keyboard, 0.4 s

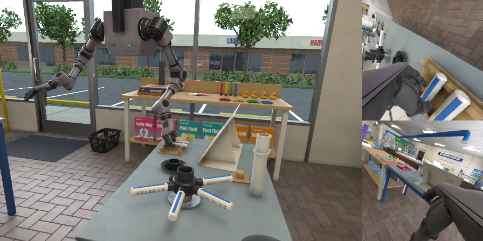R -934 284 1478, -18 93 -33, -94 -26 -23, 96, tips 15 -12 123, 26 105 124, 5 106 125, -16 106 122, -40 102 103. L -28 449 1255, 52 83 20, 19 -34 92, 34, tips 15 -22 125, 23 -71 126, 5 -71 125, -11 -40 66, -27 -38 59. Base. Camera 497, 1 25 97, 100 -4 0

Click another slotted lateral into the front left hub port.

L> d6 f11 w3 x15 thumb 0 -6 0 index -1 6 0 middle 0 7 0
